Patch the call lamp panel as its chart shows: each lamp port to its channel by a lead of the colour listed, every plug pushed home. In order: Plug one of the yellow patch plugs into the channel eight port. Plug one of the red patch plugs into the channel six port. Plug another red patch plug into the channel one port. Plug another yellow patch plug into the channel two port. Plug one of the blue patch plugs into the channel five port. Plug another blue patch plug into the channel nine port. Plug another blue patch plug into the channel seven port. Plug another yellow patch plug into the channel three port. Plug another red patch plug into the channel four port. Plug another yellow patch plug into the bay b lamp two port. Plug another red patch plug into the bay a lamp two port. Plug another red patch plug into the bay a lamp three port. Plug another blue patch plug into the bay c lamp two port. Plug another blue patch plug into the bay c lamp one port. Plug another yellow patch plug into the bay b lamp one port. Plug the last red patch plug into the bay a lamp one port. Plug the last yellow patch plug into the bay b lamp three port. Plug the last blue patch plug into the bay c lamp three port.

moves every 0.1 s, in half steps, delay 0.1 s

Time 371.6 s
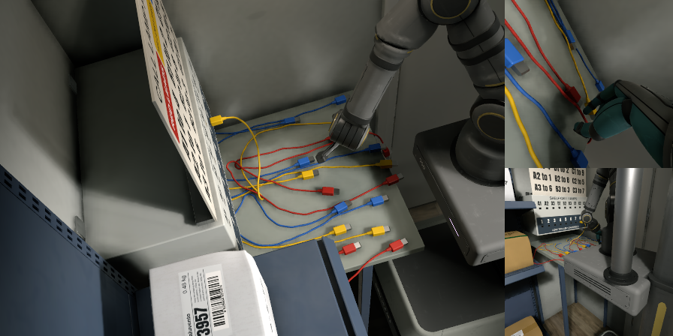C557 R518755426525597506477500597007t513526604i513554605m505537562e554642411

Rt500504500i500497500
Rt500504500i500497500
Rt500504500i500497500
Rt499504500i500497500
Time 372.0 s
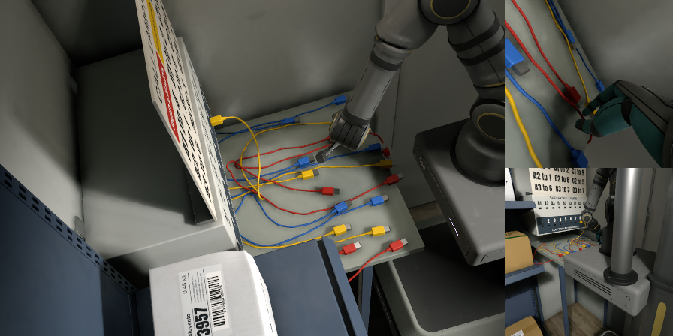C557 R518755426525597506477500597001t513530604i513551605m505537562e554642411

Rt499504500i500496500
Rt500504500
Rt500504500i500496500
Rt500505500i500496500
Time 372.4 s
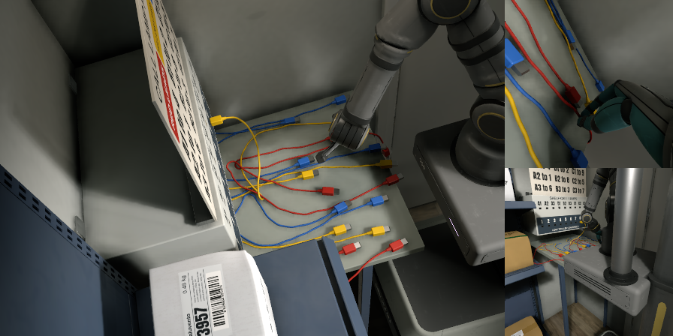C557 R518755426525597506477500597000t513535605i513547605m505537562e554642411

Rt500505500i501496500
Rt500505499i501495499
Ri501494499
hold
